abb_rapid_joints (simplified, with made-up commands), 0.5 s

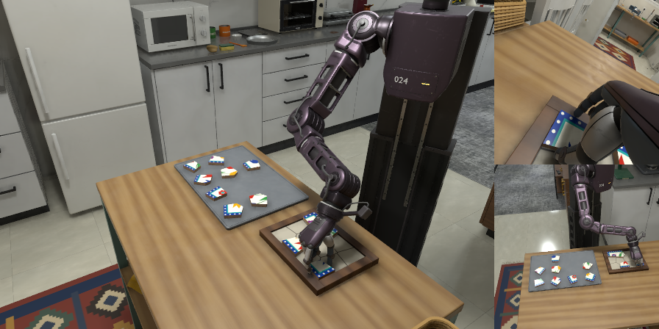R joints 37 19 -61 81 5 -68 92, 555 -29 33, 12 23 -97, 89 -47 0, 30, tips 12 9 105, 13 66 105, 5 38 52, -9 35 47, -18 35 42. Torso joints 776. Base. Camera 1174 198 683, -71 -49 -50, -56 83 -2
MoveAbsJ [37.1,18.6,-61.4,80.9,5.1,-68.2,91.6], v10, fine, tool0;
g_MoveTo 30.5;
Set_thumb [12.2,8.9,104.6];
Set_index [12.9,66.4,105.3];
Set_middle [5.3,37.6,52.5];
Set_ring [-8.6,34.6,47.1];
Set_little [-18.3,35.3,42.5];
Set_torso [776.4];
Set_base [0.0,0.0,0.0];

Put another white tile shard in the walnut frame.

MoveAbsJ [37.8,19.6,-60.5,84.7,6.3,-71.5,90.6], v40, fine, tool0;
g_MoveTo 37.5;
Set_thumb [12.2,4.2,104.6];
Set_index [12.7,73.8,105.3];
Set_middle [5.3,36.0,58.7];
Set_ring [-8.6,33.6,53.4];
Set_little [-17.9,33.6,47.2];
Set_base [0.0,0.1,0.0];
